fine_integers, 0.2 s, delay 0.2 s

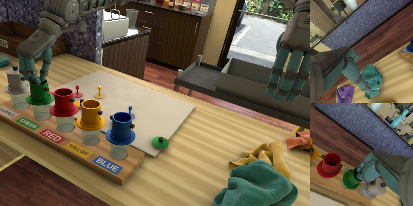R 673 -386 160, 3 -1 -100, 100 -5 3, 4, tips 15 36 124, 24 55 126, 6 56 126, -11 43 56. L 596 207 323, 0 0 -100, -100 0 0, 96, tips 15 12 123, 21 -106 124, 4 -106 125, -13 -107 122. Camera 1085 153 471, -81 -32 -49, -44 88 15
67327,-38644,15990,22551,21489,182,418,1539,3602,12430,2387,5461,12573,648,5579,12558,-1075,4270,5582,59610,20659,32325,22211,-22205,-12,9600,1510,1198,12309,2106,-10568,12423,399,-10622,12529,-1252,-10688,12155

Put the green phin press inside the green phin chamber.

67331,-38647,16008,22550,21489,184,1278,1530,3153,12445,2398,5879,12583,745,6087,12566,-1077,4273,5575,59608,20644,32349,22212,-22200,-16,9600,1510,1198,12309,2107,-10568,12423,399,-10622,12529,-1252,-10688,12155
